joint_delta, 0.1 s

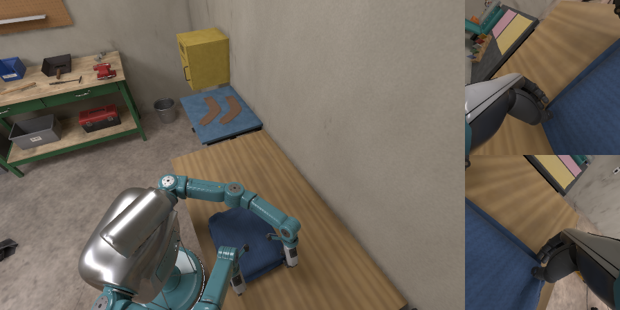R joints 126 10 -113 103 94 -84 143, 483 -36 860, -16 23 -96, 55 -79 -28, 19, tips 15 29 124, 21 63 125, 4 63 125. L joints 101 10 -78 41 87 -76 -25, 678 101 862, -16 23 -96, -55 79 28, 15, tips 15 -32 125, 21 -64 125, 4 -59 125. Torso joints 179. Base. Camera 527 -250 1924, -15 65 -75, 98 20 -2

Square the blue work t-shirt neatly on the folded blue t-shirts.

R496507507498508503491493t500503500i500496500m500496500 L504494494493496490501490t500494500i500505500m500505500 B500500500
